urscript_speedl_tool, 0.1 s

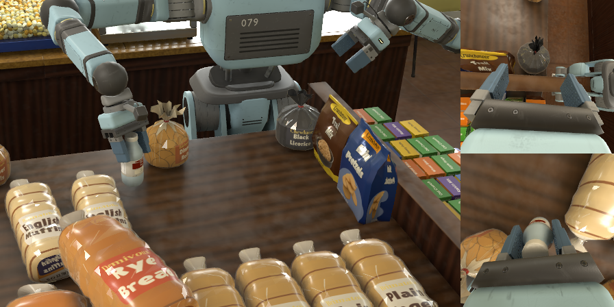R -186 840 1392, 30 91 -28, -68 0 -73, 50. L 322 708 1677, -72 67 -16, -22 0 98, 94. Camera 941, 2 51 86, 100 -4 0

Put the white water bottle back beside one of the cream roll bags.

speedl(in_tool([-0.193, -0.049, -0.087, 0.00, 0.00, 0.00]), a=5) # right
rq_move(126) # right
speedl(in_tool([0.000, 0.000, 0.000, 0.00, 0.00, 0.00]), a=5) # left
rq_move(1) # left
